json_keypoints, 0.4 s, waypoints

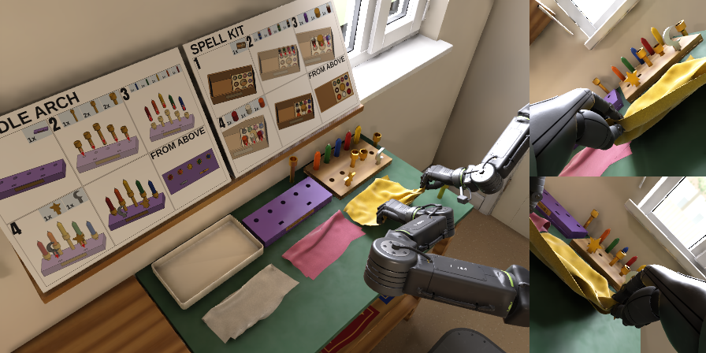R 495 -82 79, 31 4 -95, 94 11 31, 0, tips 10 41 103, 19 43 106, 2 42 108, -11 38 102, -24 40 92. L 495 105 79, 31 -1 -95, -95 1 -31, 0, tips 13 -46 99, 19 -48 105, 4 -48 105, -11 -42 102, -24 -44 92. Base. Camera 120 905 1091, 53 -45 -72, -65 -76 0
{"right": {"points": [458.0, -87.0, 192.5, 485.9, -83.5, 75.4, 504.8, -81.3, 81.7], "thumb": [10.1, 41.0, 102.5], "index": [18.7, 43.0, 105.8], "middle": [2.1, 42.1, 107.6], "ring": [-11.0, 38.0, 101.7], "little": [-23.6, 40.0, 91.9]}, "left": {"points": [457.9, 106.1, 192.8, 485.9, 105.4, 75.7, 504.9, 105.2, 82.0], "thumb": [12.5, -46.5, 99.3], "index": [19.2, -47.7, 105.2], "middle": [3.8, -47.8, 104.8], "ring": [-10.9, -41.8, 102.2], "little": [-23.6, -43.8, 92.1]}, "base": [0.0, 0.0, 0.000]}

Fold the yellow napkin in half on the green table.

{"right": {"points": [428.4, -87.5, 165.4, 453.2, -83.5, 47.7, 472.2, -80.9, 53.5], "thumb": [18.6, 75.4, 77.7], "index": [14.2, 17.7, 91.7], "middle": [5.6, 25.4, 96.9], "ring": [-11.0, 37.9, 101.6], "little": [-23.5, 40.0, 91.9]}, "left": {"points": [428.0, 105.8, 165.2, 452.0, 105.7, 47.2, 471.2, 105.5, 52.8], "thumb": [18.2, -70.8, 80.3], "index": [15.7, -25.2, 93.4], "middle": [4.2, -36.9, 99.6], "little": [-23.5, -44.7, 92.1]}, "base": [0.0, -0.1, 0.000]}
